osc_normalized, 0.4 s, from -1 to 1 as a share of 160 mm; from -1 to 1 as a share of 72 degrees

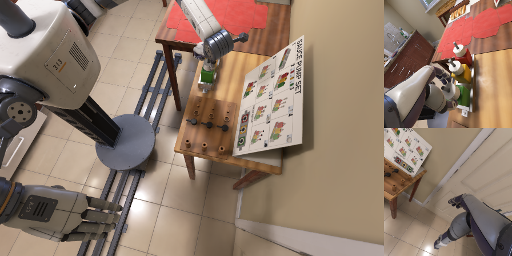R 431 -396 1194, 0 0 -100, 100 0 0, 96, tips 15 -12 123, 21 106 124, 4 106 125, -13 107 122, -28 104 102. L 570 216 989, 3 4 -100, 58 -82 -2, 50, tips 16 -14 124, 24 -79 126, 6 -80 125, -10 -40 66, -21 -39 59. Base. Camera 656 -356 1626, -12 38 -92, 97 23 -3

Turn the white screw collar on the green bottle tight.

[0.000, 0.000, 0.000, 0.000, 0.000, 0.000, -1.00, 0.000, 0.000, 0.000, 0.000, 0.000, 0.000, 0.000, 0.000, 0.000, 0.000, 0.000, 0.000, 0.000, 0.000, 0.000, 0.001, -0.001, -0.007, 0.000, 0.000, 0.000, 0.24, -0.002, -0.036, 0.000, 0.000, 0.049, 0.000, 0.000, 0.034, 0.006, 0.000, 0.000, 0.000, 0.000, 0.000, 0.000, 0.000, 0.000, 0.000]
